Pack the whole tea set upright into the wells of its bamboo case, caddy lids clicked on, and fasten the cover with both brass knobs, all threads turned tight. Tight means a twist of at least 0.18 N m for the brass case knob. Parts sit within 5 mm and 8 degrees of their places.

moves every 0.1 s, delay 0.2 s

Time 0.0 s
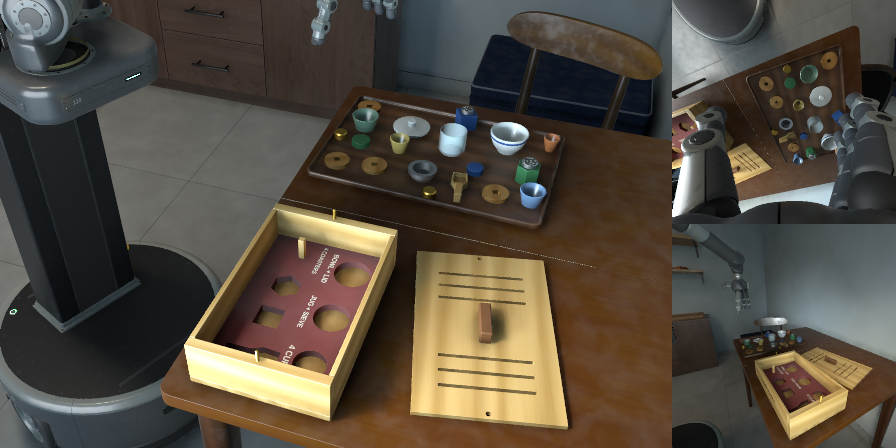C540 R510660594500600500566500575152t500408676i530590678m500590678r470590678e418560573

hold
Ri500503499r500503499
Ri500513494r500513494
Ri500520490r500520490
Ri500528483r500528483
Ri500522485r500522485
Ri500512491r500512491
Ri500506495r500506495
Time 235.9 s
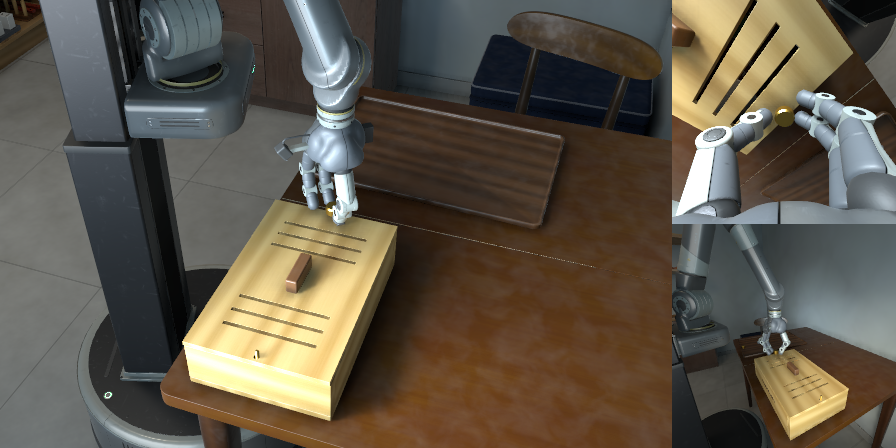C540 R503706505499600502464498593028t500473676i530524678m500524678r470625657e458553531

Rt500504499i500496499m500496499r500499501
Rt500507498i500494499m500493499r500495504
Rt500510497i500493498m500492498r500493506
R500500500500501500500r500491507
R500500501500518500500i500496499m500491498r500492506
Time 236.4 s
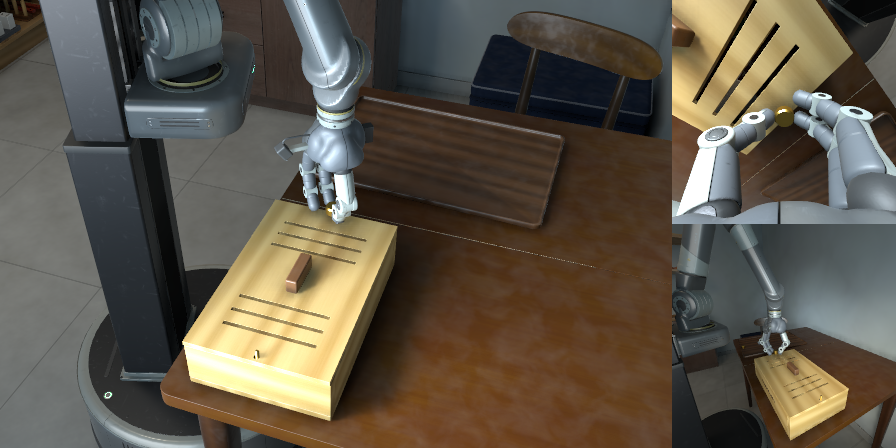C540 R503706505499600502464498593023t500476675i530519677m500523678r470620661e458553531

R500500501500540500500i500498500r500493505
R499500501500552500500t500506498i500500501m500493498r500493505
R499500501500555500500t500504499i500502501m500495499r500493505
R500499501500554500500t500503500i500503501m500496499r500496503
R500499501500552500500t500502500i500504501m500497499r500502498
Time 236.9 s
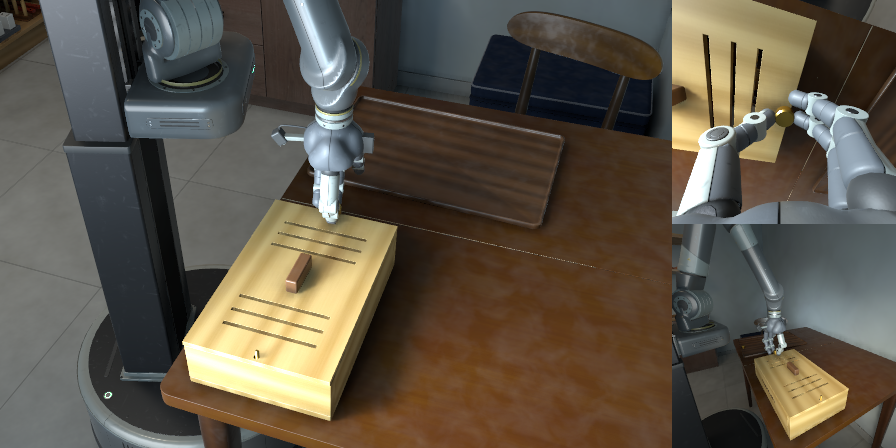C540 R503706505501600502524498597022t500477675i530515677m500522678r470609669e459553533

R500500501500552500500t500502500r500507495
R500500501500552500500t500502499m500498499r500509494
R500500501500551500500i500502500r500511492
R500500500500551500500t500502499m500499499r500509493
R500500500500552500500m500499500r500506495
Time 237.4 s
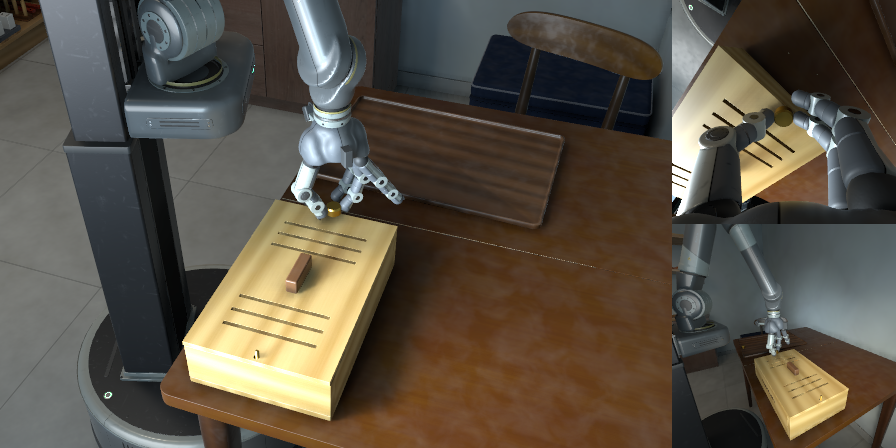C540 R503706505502600501595498532024t500475676i530519677m500522678r470612668e461553537

R501500501500552500500t500504499i500499500m500497500r500502498
R501500501500551500500t500507498i500496499m500495499r500496503
R501500501500551500500t500509497i500495499m500494498r500492506
R501500500500551500500t500507498i500498499m500495498r500492506
R501500500500551500500t500505499m500496499r500492505
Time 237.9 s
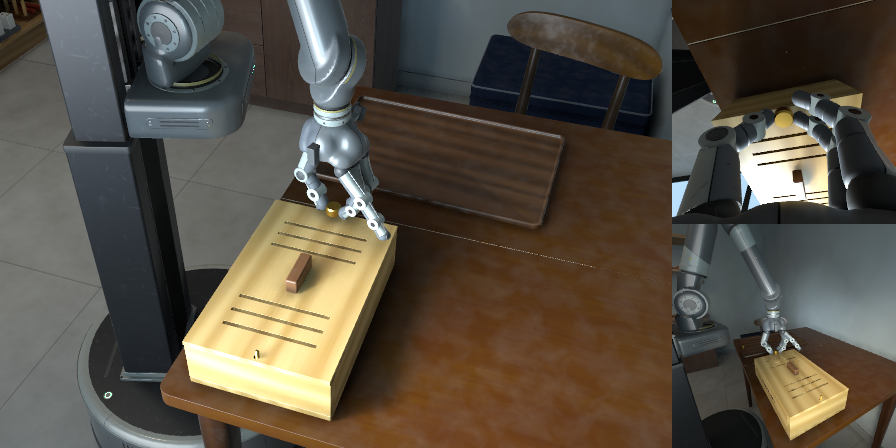C540 R503706505501600499579498438023t500476676i530518677m500522678r470616664e464553542

R501499500500552500500t500503499i500502501m500497499
R501499500500553500500t500502499i500503501r500498501
R501500499500553500500m500497499r500502499
R501500499500554500500t500501500r500505497
R501500500499554500500r500506496
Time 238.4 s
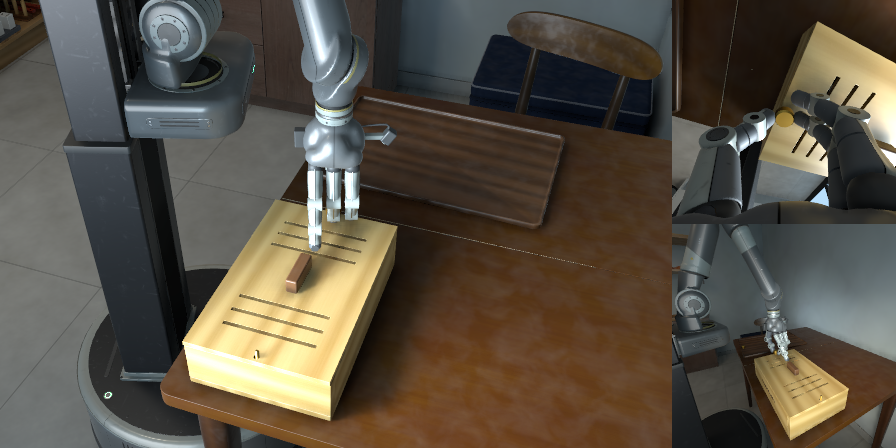C540 R503706506500600499491499400024t500476676i530518677m500523678r470607670e468553546

R501500500499554500500t500504499i500499500m500496499r500503497
R500500500500554500500r500499500
R500500500500553500500t500503499r500497502
R500500500500553500500t500502499i500501500m500496499
R500500500500554500500m500497499r500501500
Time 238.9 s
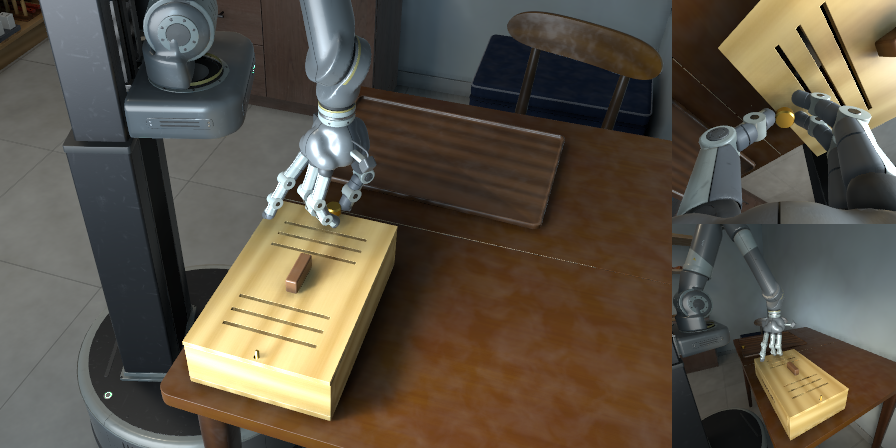C540 R503706505499600499410498457024t500476676i530518677m500523678r470611667e474555553

R500500500500554500500t500501499r500503498
R500500500500554500500t500501500r500505497e513508516
R500500501500554500500t500502500m500496499
R500500501500554500500t500504499i500498499m500494498r500499501
R500500500500553500500r500498501
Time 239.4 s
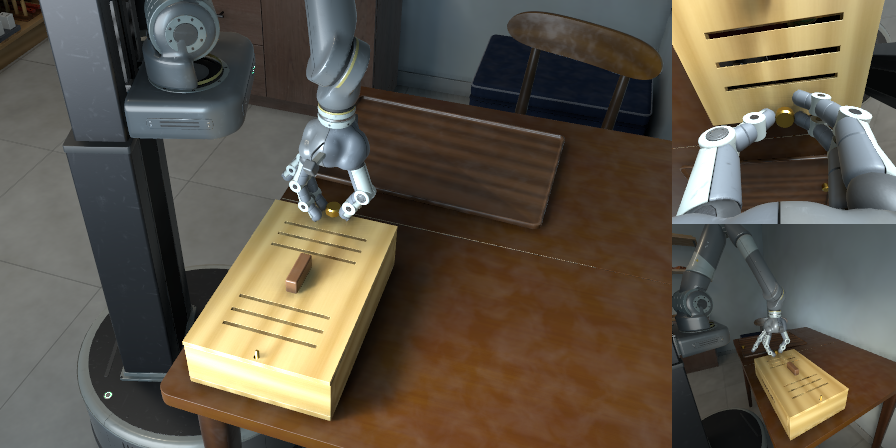C540 R503706505499600501417498556024t500476676i530519677m500523678r470615665e481559561

R500500500500553500500i500498500r500498502e520516522
R500500500500547500500m500495499r500497502
R500500500500526500500i500500501r500496503
R500500500500508500500t500503499i500501500m500496499r500498501
Rt500502499m500497499r500501499
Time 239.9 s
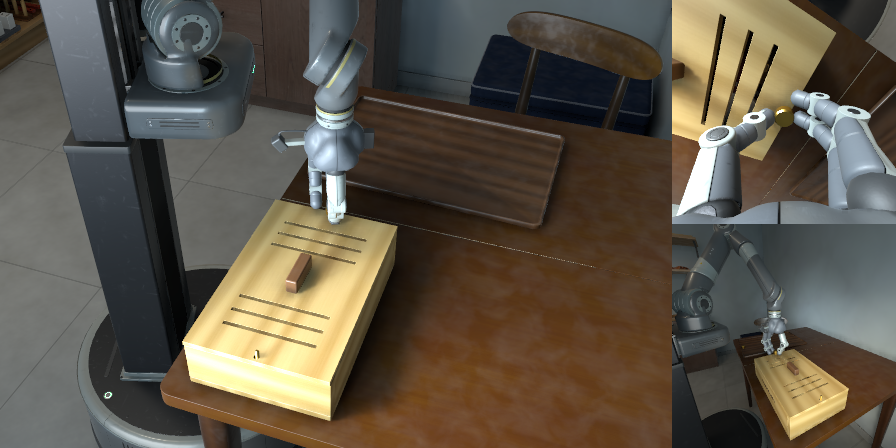C540 R503706505500600501496499600024t500476676i530517677m500523678r470612667e492567573

Ri500502500r500503498
Rt500501500i500501501m500498500r500501499
Rt500501500i500499500m500499500r500499501
Rt500499500i500500499m500501500r500497502
Rt500498500i500502500m500502500
Rt500496500i500504500m500504500r500499501
Rt500495500i500508501m500506500r500502499
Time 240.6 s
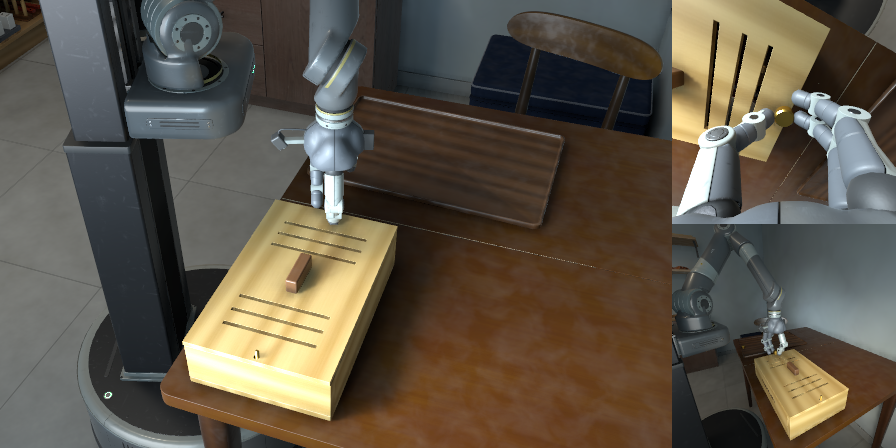C540 R503706505500600502499498600025t500475676i530518677m500524679r470611668e492568574

Rt500495500i500509501r500508494
Rt500496500r500510492
Rr500509492
Ri500502500r500509492
R500499500500493500500r500509492
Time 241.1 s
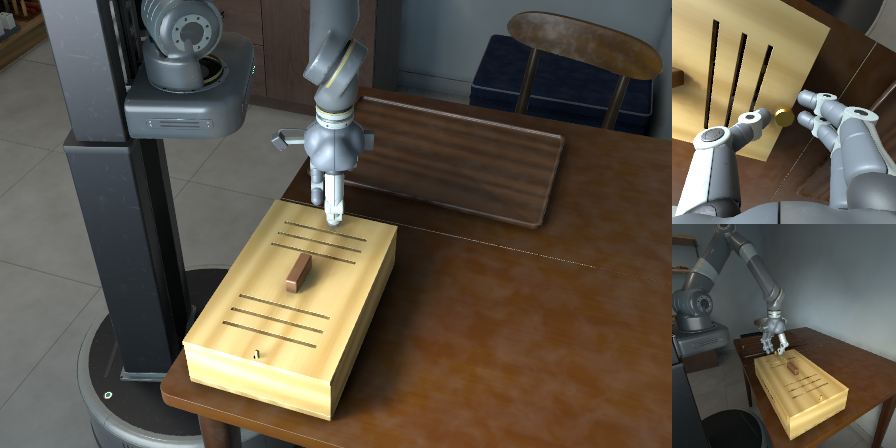C540 R503706505500600502499498600037t500469676i530527678m500530679r470615666e492568574

R500498500500472500500i500501500r500507494
R500496500500454500500e478481479
R500496500500447500500r500505496e475480477
R500496500500446500500r500504496e477484479
R500498500500447500500r500502498e480488480
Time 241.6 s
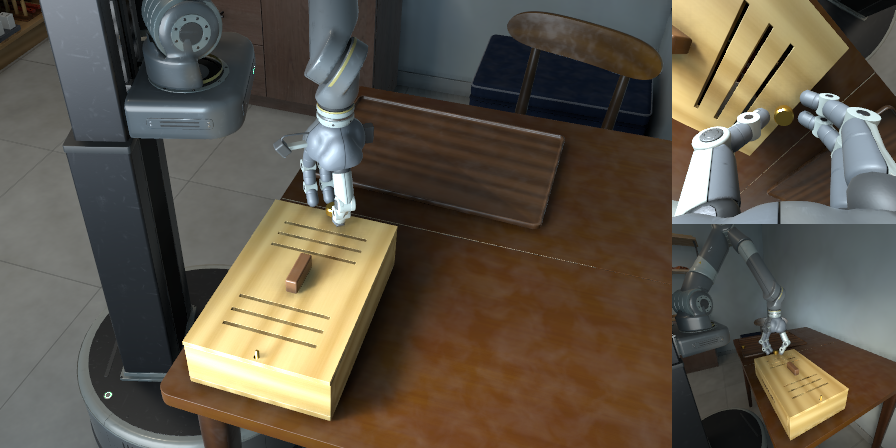C540 R503705505499600501461498592039t500468676i530529678m500530679r470621660e487563569

R501499500500447500500r500501499
R500500500500446500500
R500500501500446500500
R500500501500447500500
R500500500500447500500
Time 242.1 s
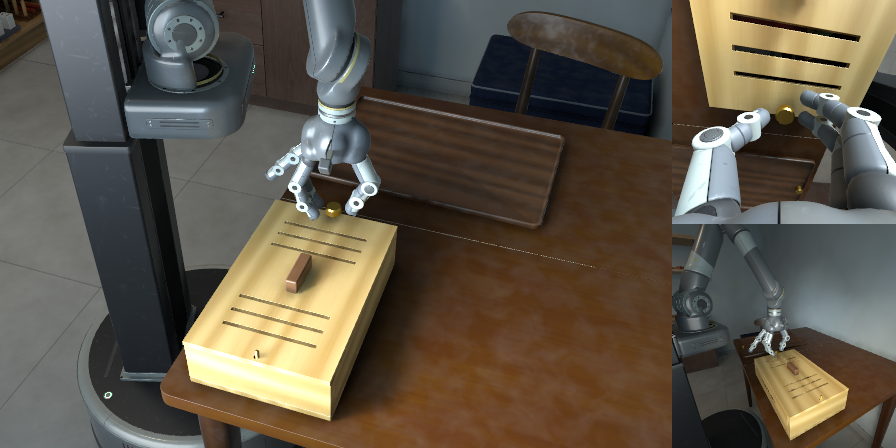C540 R503704505498600500401498512039t500468676i530529678m500530679r470625657e476556558

R500500500500447500500
R500500500500446500500
R500499500500446500500
R499499500500447500500
R499500500500447500500
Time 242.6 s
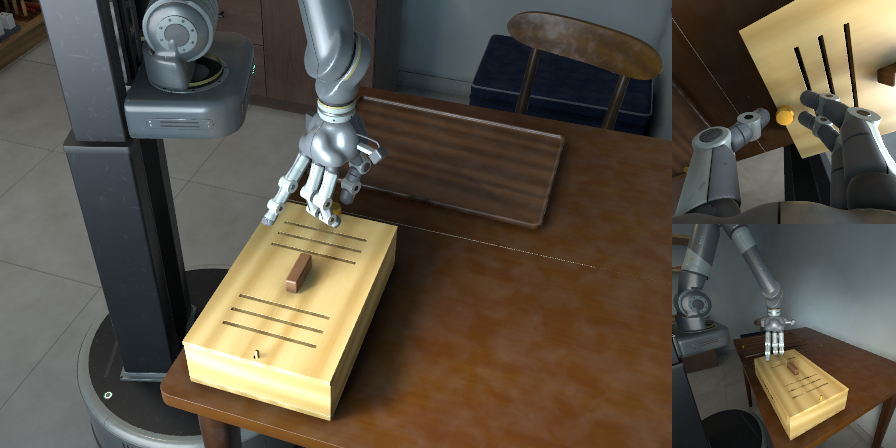C540 R503704505499600498439498421039t500468676i530529678m500530679r470625657e470554551

R499500500500447500500
R500500500500448500500
R500500500500449501500
R500500500500449501500
R500500500500449500500
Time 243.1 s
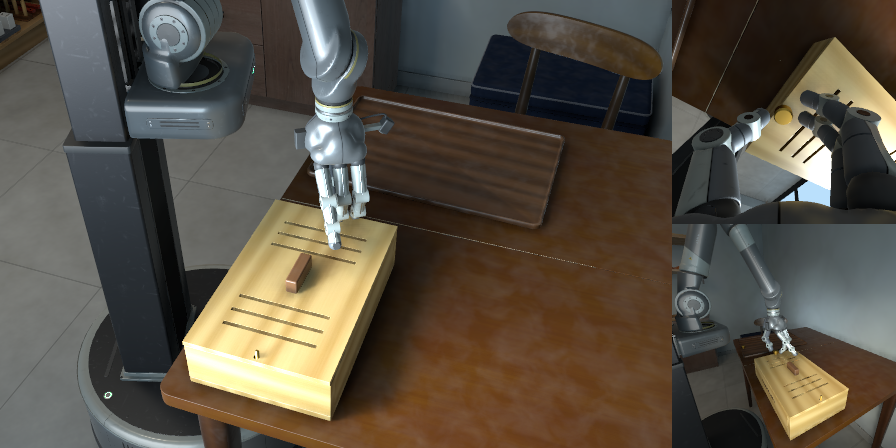C540 R503704505501600498535498406039t500468676i530529678m500530679r470625657e465552546

R499500500501448500500
R499500500501448500500
R500500500500449500500
R500500500500449500500
R500500500500449500500
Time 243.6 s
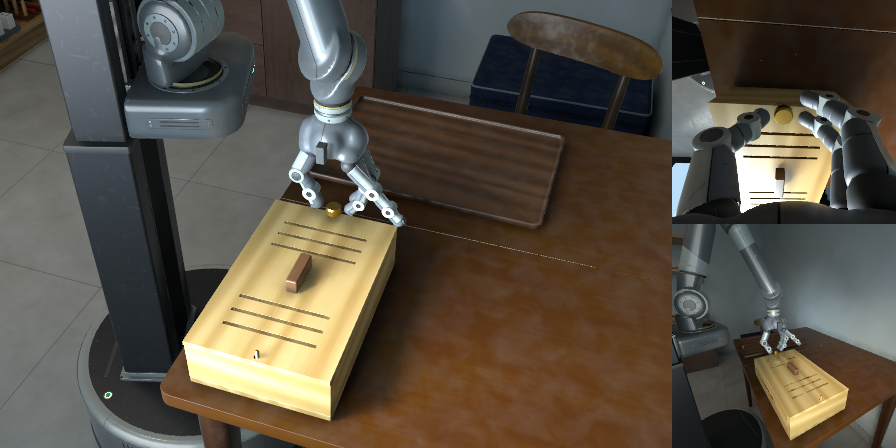C540 R503704505502600500598498479039t500468676i530529678m500530679r470625657e462552542

R500500499500449500500
R500500499500449500500
R500500500500449500500
R501501500500448500500
R501502500500447500500
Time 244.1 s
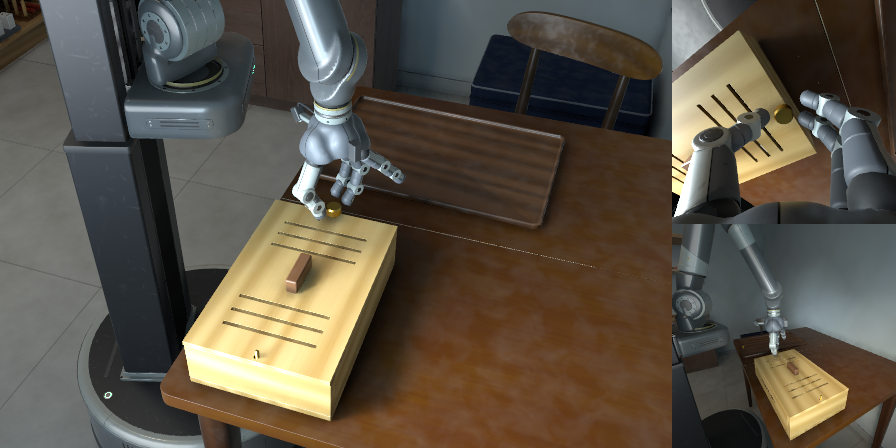C540 R503704505501600501572498569039t500468676i530529678m500530679r470625657e460552538

R500504500500447500500
R500504500500447500500
R500503500500461500500
R500501499500483500500
R500500500
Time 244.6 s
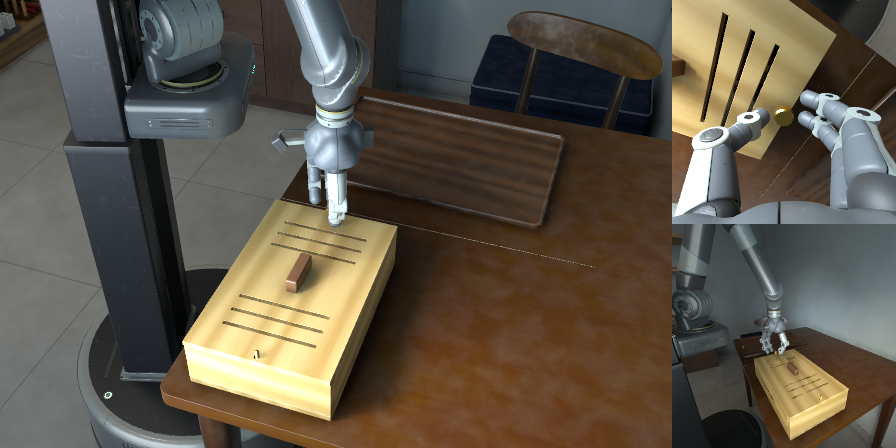C540 R503706505500600502479498598039t500468676i530529678m500530679r470625657e459553533

R500500500500500500500
hold
Rt500502500i500499500m500498500
Rt500506500i500495500m500494500
hold
Rt500506500i500495500m500494500
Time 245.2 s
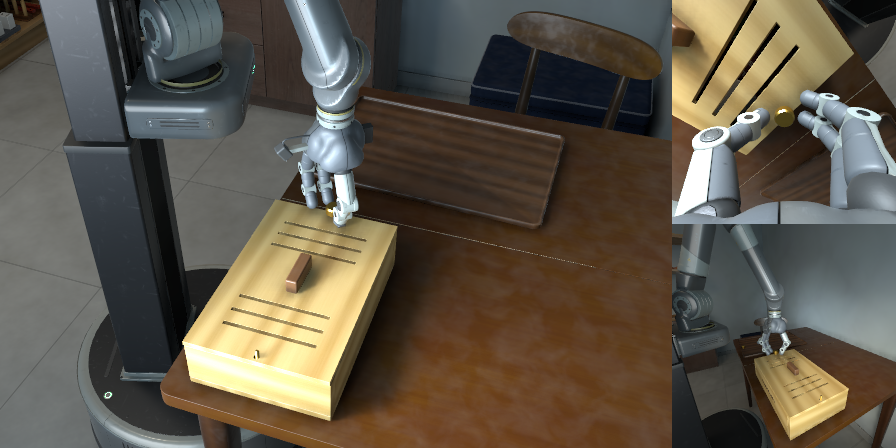C540 R503706505499600502464498593037t500469676i530529678m500529679r470625657e459553533

Rt500502500i500499500m500498500
Rt500505498i500497499m500496498r500498502
Rt500508497i500493498m500493497r500493506
Rt500511496i500491497m500490497
Ri500493498r500493506
R500499500500514500500r500492506
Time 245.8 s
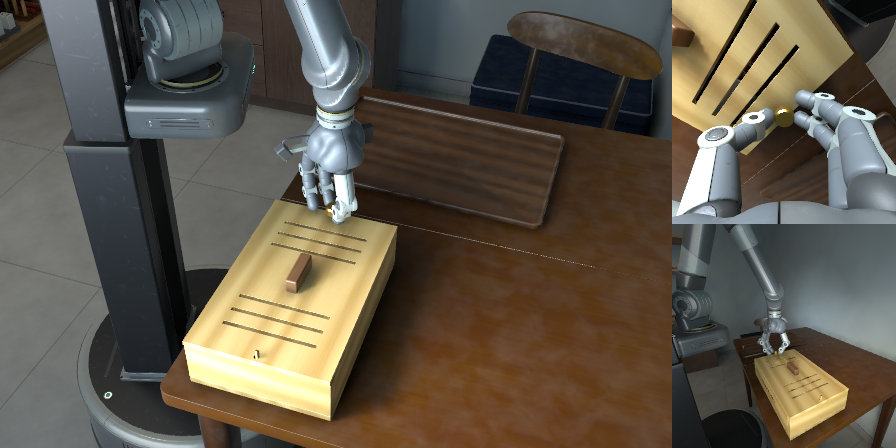C540 R503706505499600501464498593024t500476675i530522677m500523678r470623659e459553532

R500499501500537500500r500492506
R500499501500550500500m500490497r500492506
R500499501500554500500t500508498r500492505
R500499501500554500500t500507498i500501501m500492498r500494504
R500499501500554500500r500498501
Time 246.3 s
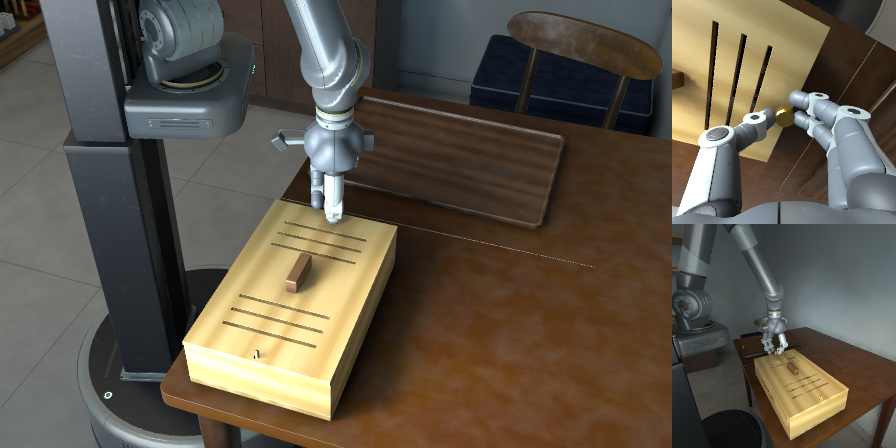C540 R503706505500600502510498599022t500477675i530515675m500522678r470611668e460553534

R500499501500554500500t500507498m500493498r500497502
R500499501500553500500t500506498i500501500m500494498
R501499501500551500500t500504499i500502501m500495499
R501500501500551500500i500503501m500496499r500501499
R501500501500552500500t500503499i500503501r500504497
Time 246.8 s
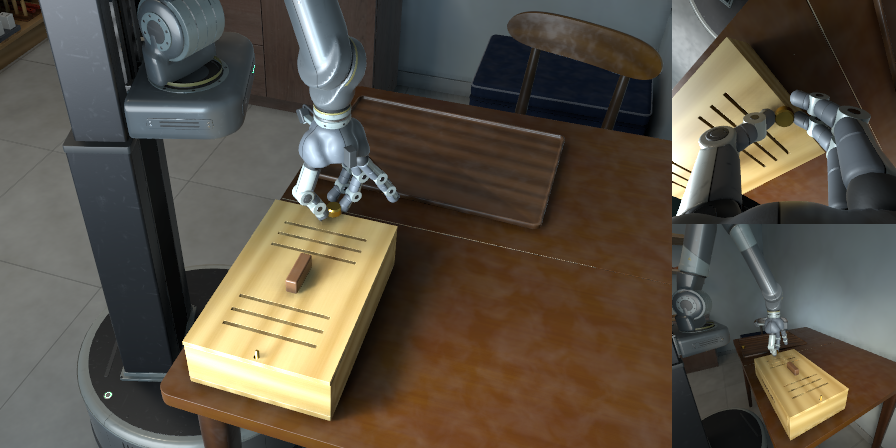C540 R503706505501600501590498543022t500476675i530516676m500522678r470605672e462553538

R501499501500551500500t500503499m500497499r500505497
R501500501500551500500i500502500m500498499
R501500500500552500500t500504499i500501500m500497499r500502498
R501499500500552500500t500505499i500499500m500496499r500503497
R501499500499552500500t500507498i500498499m500495498r500501499
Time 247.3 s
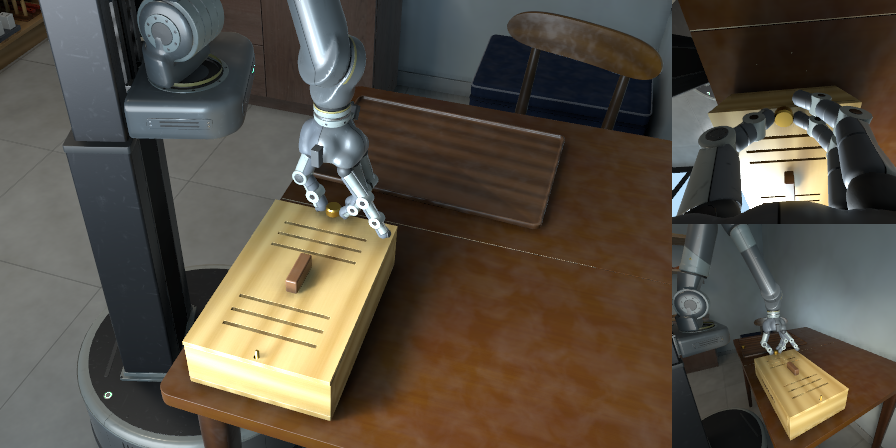C540 R503706505501600499586498448024t500475676i530520677m500522678r470609670e465553542

R501500500499553500500i500497499m500494498r500494504
R501500500500554500500r500492505
R501500500500554500500t500505498i500499500
R501499500500554500500t500504499i500501501m500495499
R501499500500554500500r500498501
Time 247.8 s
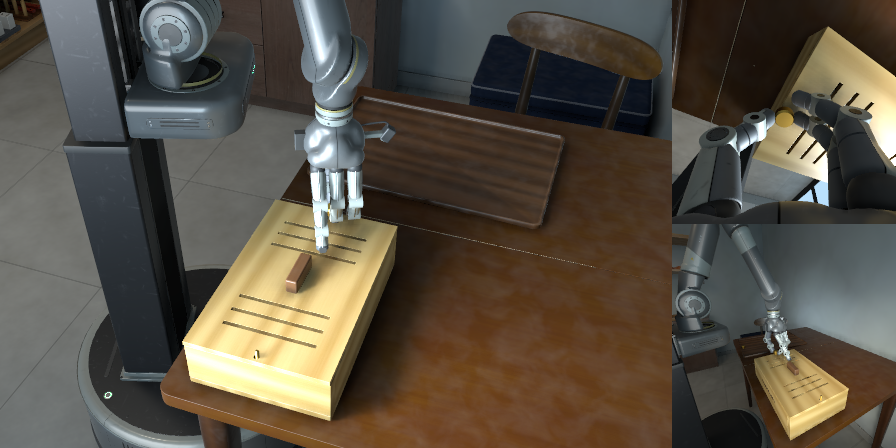C540 R503706506500600498502498400023t500476676i530518676m500522678r470605672e469554548

R501500499500554500500t500503499i500502501m500495499r500499500
R501500499500554500500t500502499m500496498r500502498e515506517
R500500499499554500500m500496499r500506496
R500500500499554500500t500501500i500502500m500497499r500509495
R500500500500554500500t500502500m500496499r500509495
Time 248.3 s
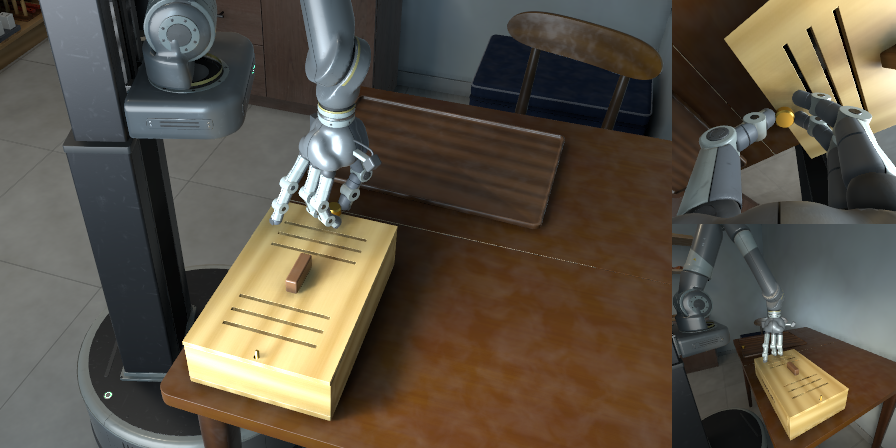C540 R503706506499600500415499448023t500476676i530519677m500523679r470601673e476556555

R500500500500554500500i500501500m500495499
R500500500500553500500t500504499i500499500r500501499
R500500500500553500500t500503499r500498501
R500500499500553500500m500496499
R500500500500554500500t500502499i500501500r500501500e521518522
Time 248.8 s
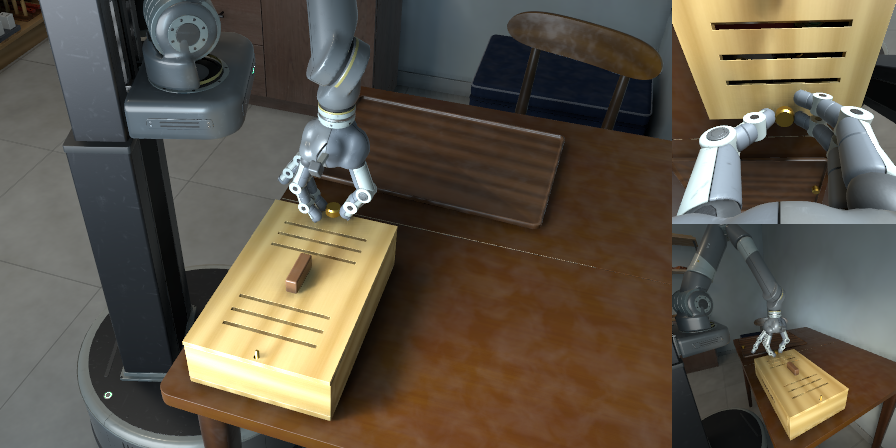C540 R503706505499600501412499547024t500476676i530521678m500523679r470612667e485562566

R499500500500554500500m500497499r500503498
R499500500500547500500t500501500r500504497
R500500500500526500500r500505496
Rt500502499m500496498r500504497
Rt500503499m500497499r500501499
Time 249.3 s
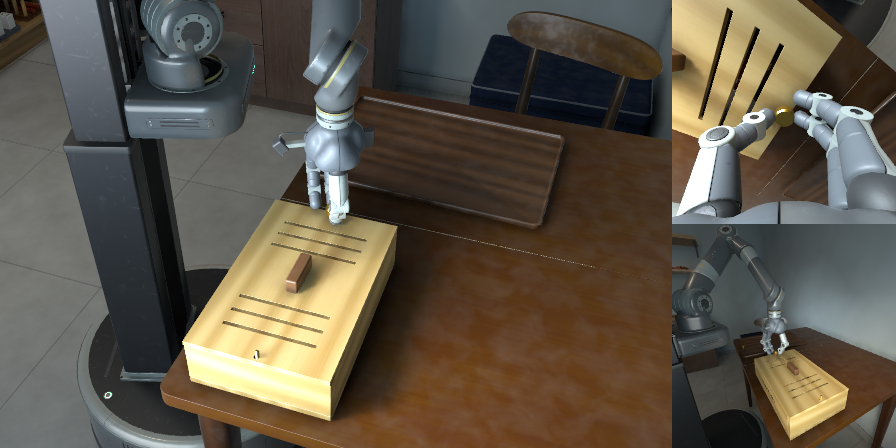C540 R503706505500600501492499600024t500476676i530521678m500523679r470612667e496572579

hold
Rt500502499m500498499
Rt500501500m500499500r500501500
Rt500499500i500501500m500501500
Rt500497500i500503500m500502500
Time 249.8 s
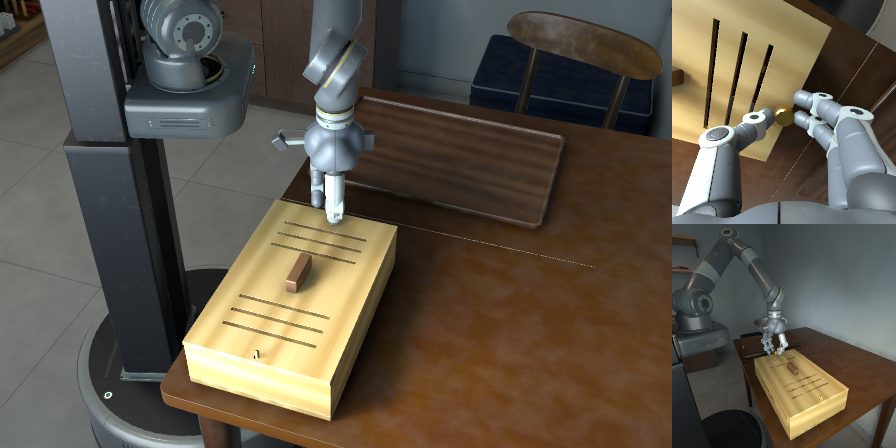C540 R503706505500600501498499600024t500476676i530521678m500523678r470615664e497573579

Rt500496500i500504500m500504500
Rt500494500i500506500m500505500r500500499
Rt500494500i500506500m500505500r500504496
Rt500496500r500507494
Rr500507494
